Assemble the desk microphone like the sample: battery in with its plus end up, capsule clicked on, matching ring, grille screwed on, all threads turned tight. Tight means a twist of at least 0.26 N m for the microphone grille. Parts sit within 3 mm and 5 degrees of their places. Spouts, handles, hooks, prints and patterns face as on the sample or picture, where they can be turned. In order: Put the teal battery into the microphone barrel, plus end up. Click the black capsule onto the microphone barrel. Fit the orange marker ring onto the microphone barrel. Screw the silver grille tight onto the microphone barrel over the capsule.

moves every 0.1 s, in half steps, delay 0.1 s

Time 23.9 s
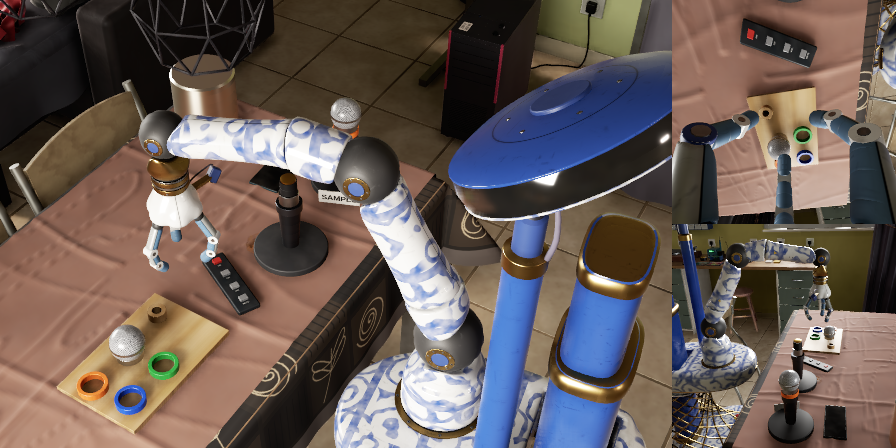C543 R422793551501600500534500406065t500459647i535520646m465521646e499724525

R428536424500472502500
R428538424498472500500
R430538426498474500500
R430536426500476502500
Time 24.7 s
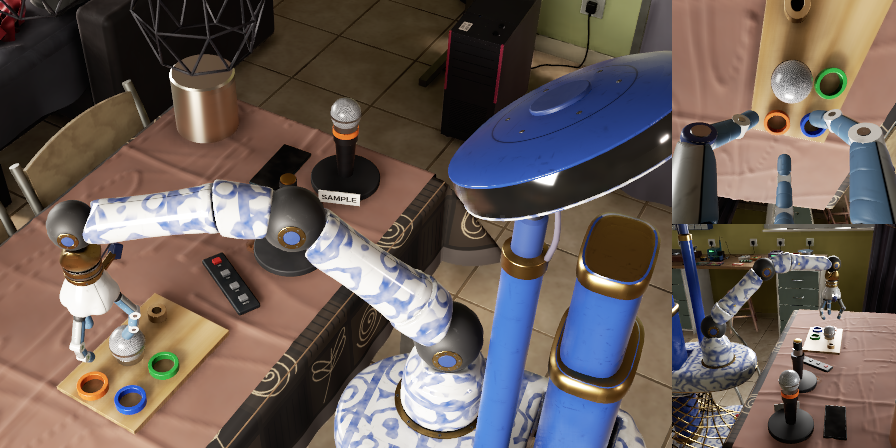C543 R391809518501600500566500425065t500459647i535520646m465521646e472743519

R485506485
hold
hold
hold
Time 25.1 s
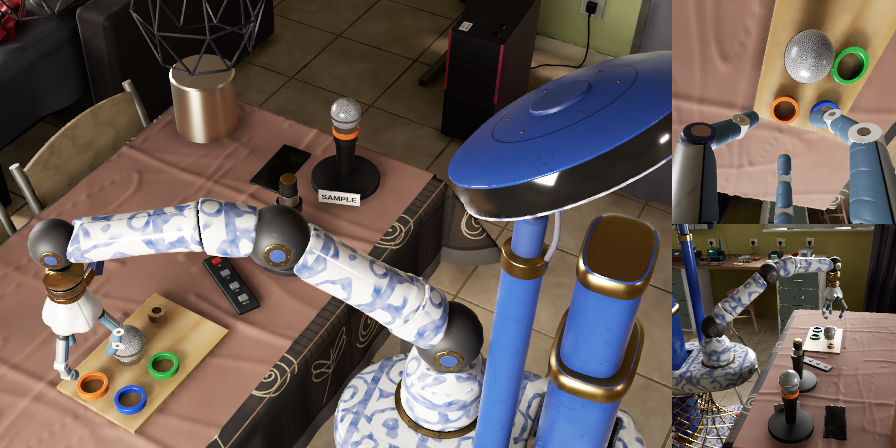C543 R387811513500600500569500428065t500459647i535520646m465521646e468747516

hold
R500514498500496500500
R500532496500492500500
R498552496500490500500
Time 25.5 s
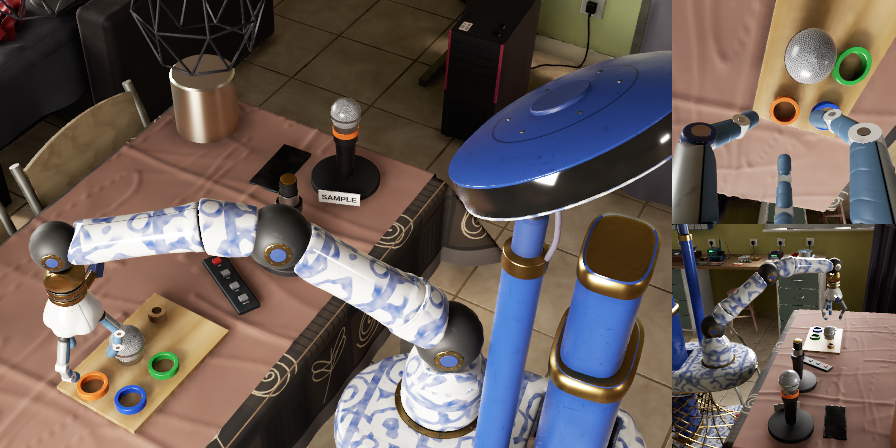C543 R387813513500600500571500429065t500459647i535520646m465521646e468747517

R500562498500490500500
R500560500500492500500
R500550500
R500536500500498500500
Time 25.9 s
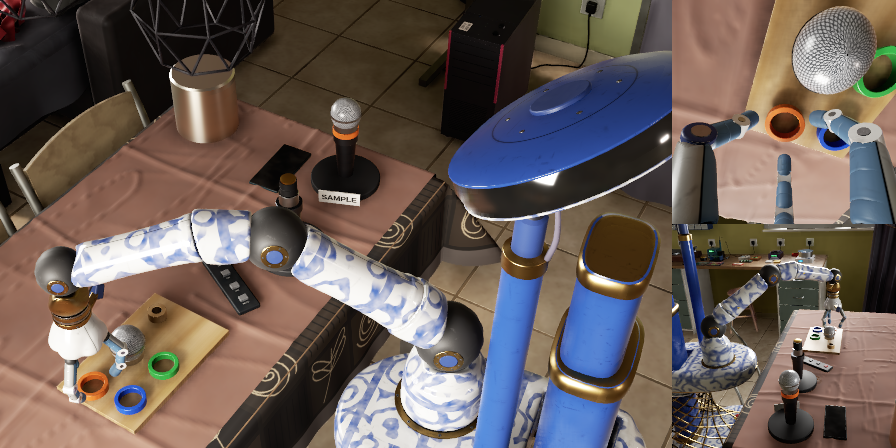C543 R387826512500600500575500434065t500459647i535520646m465521646e467749517

R500522500
R500510500
hold
Ri500500501
hold
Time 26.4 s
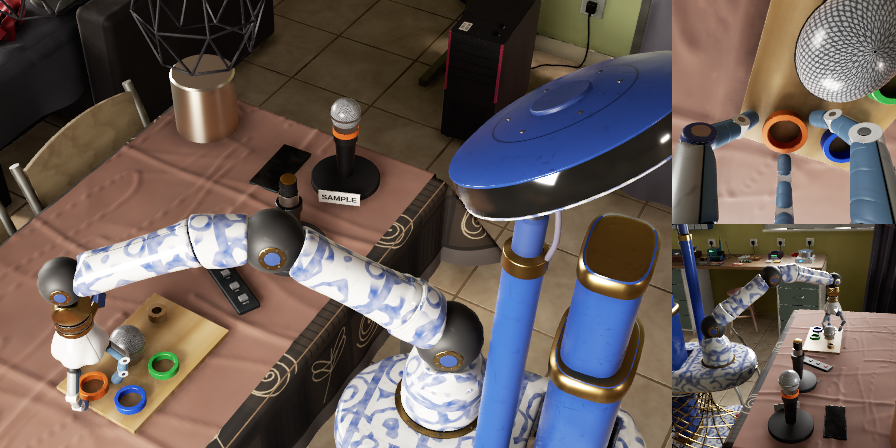C543 R387830512501600500575500434065t500459647i535520646m465521646e466750517

Rt500503500i498499501m501499501
R500500502t500505500i496498500m503497500
R500498500500502502500m504497500
R500498500t500505500i496497500m504497500
Rt500505500i496497500m504498500
Rt500505500i496498500m504498500
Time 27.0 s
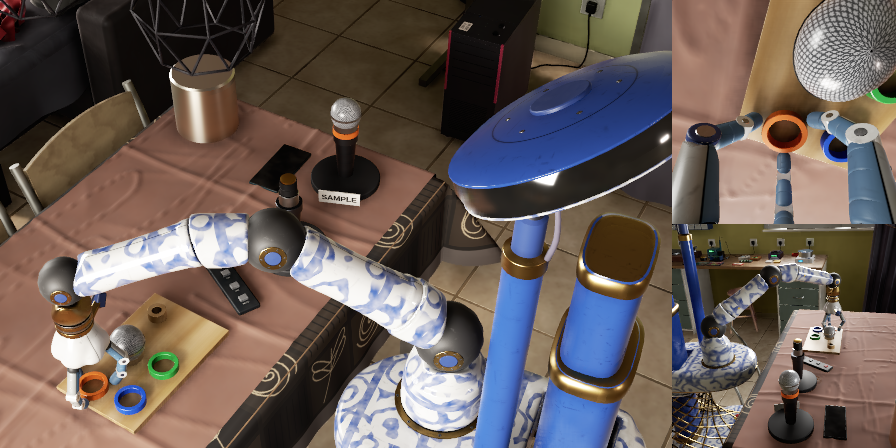C543 R387829512500600500575500434057t500465647i532519646m469518646e467750517

Rt500505500i496498500m504498500
Rt500505500i496498500m500501500
Rt500501500i499499500m501499500
R500496500t500505498i493495497m508495497
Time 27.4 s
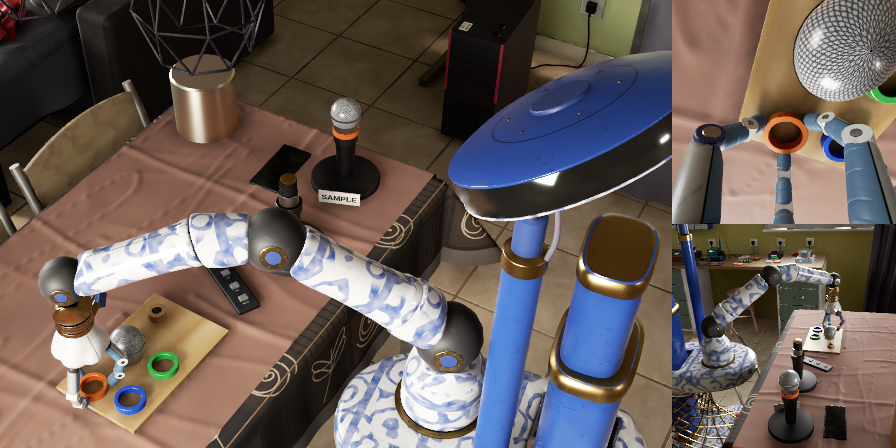C543 R387829512500600500575500434049t500470647i529517647m471517647e467750517

R500484500500502500500t500510496i487491495m515491495e502496492
R502466502500506500500t500513495i483489493m517491494
R511438509498510500500i484490494
R519418519498514500500m515492495
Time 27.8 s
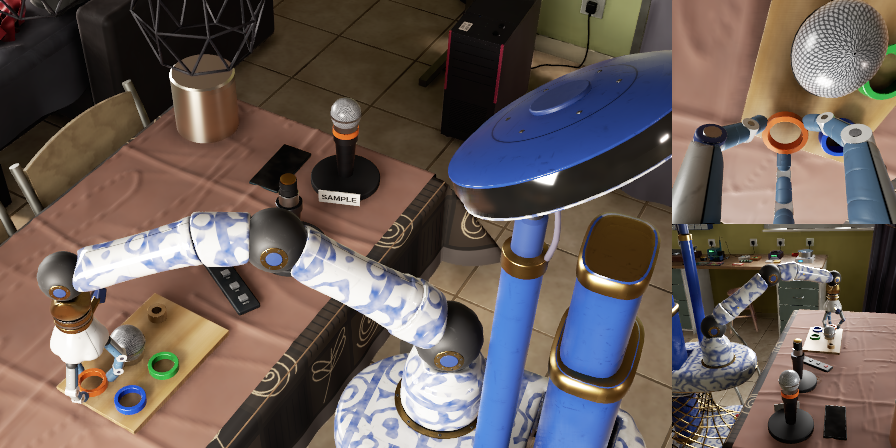C543 R387826513500600500573500432046t500471646i528516646m473516646e467748516

R532412532500518500500
R540418544500520498500
R551426553500522498500
R555434559500524500500
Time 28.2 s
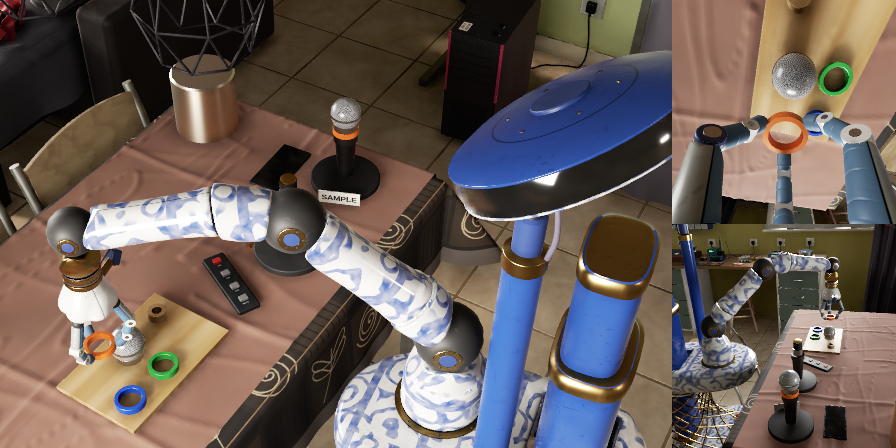C543 R393807519500600500564500423046t500471646i528516646m473516646e475740519

R562440565500524500500
R562448567500524498500
R564454569500526498500
R566458570500526498500
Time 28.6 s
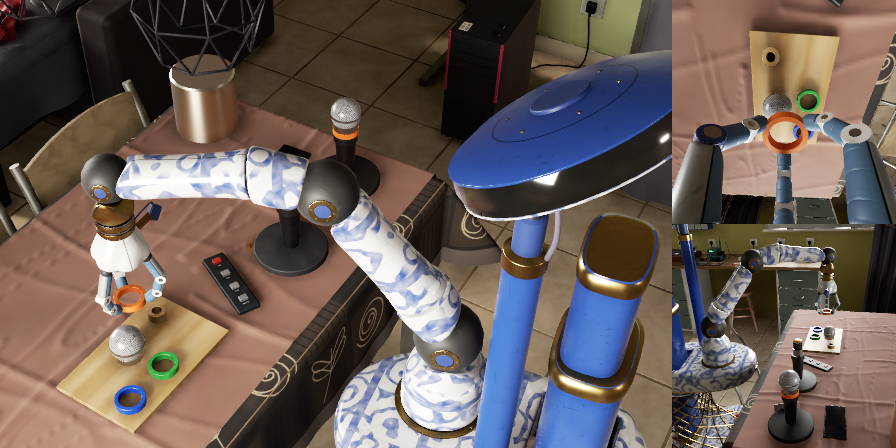C543 R406794533499600500549500413046t500471646i528516646m473516646e488730523

R568462572500526498500
R568468572500528498500
R568472574500528498500
R570472574500526500500
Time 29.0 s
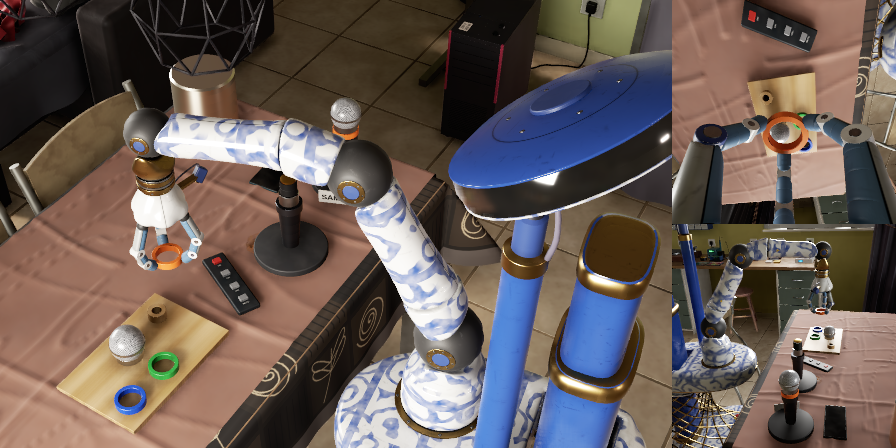C543 R421786549499600500530500404046t500471646i528516646m473516646e499724525

R570476574500526500500
R570480574500526498500
R570482574502524498500
R572484576502524498500
